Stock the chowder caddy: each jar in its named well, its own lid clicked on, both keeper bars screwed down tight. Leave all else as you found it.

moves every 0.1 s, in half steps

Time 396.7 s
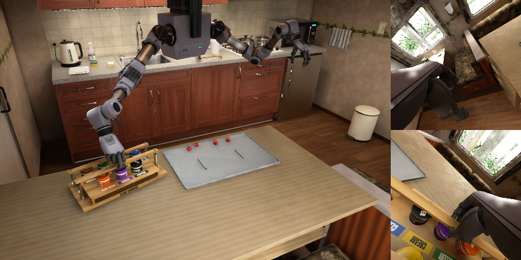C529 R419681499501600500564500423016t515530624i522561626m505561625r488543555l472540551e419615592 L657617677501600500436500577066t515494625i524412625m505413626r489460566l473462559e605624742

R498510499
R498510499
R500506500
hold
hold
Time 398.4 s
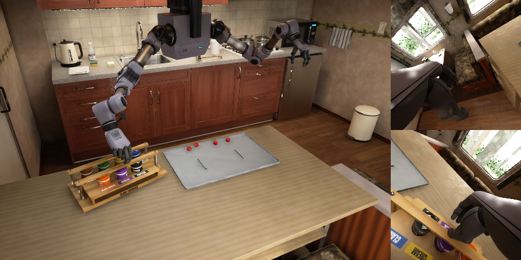C529 R428673500500600500569500428023t515527625i522565626m505565625r488543556l472540551e414619596 L657617677500600500436500577066t515494625i524412625m505413626r489460566l473462559e605624742

R613484522500466500500t500495500r500499505l500499504
R614498525501464498500r500499505l500499505
R616504530500462500500m500501500r500499505l500499504
R614510536500460500500r500499505l500499504
R614512540500460500500r500499504
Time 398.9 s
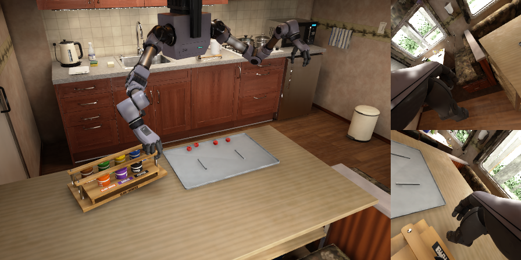C529 R454672506500600500587500450035t515522625i523572626m505571625r489541563l473538557e426625596 L657617677501600500436500577066t515494625i524412625m505413626r489460566l473462559e605624742

R610514543501460498500
R604514547501460498500
R603516553500460500500
R600514556500460500500
R599516562502460501500
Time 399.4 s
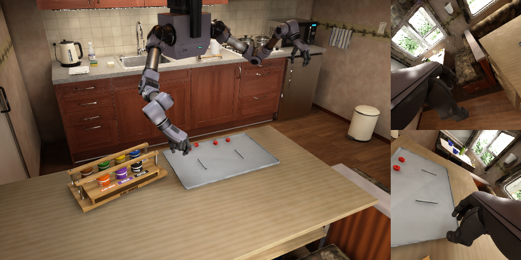C529 R485676519500600499599500488035t515522625i523572626m505571625r489540566l473538559e441631597 L657617677501600500436500577066t515494625i524412625m505413626r489460566l473462559e605624742

R594514562502460501500
R592516568500460500500
R591516574501460498500
R584516580500460500500
R584514584500458500500
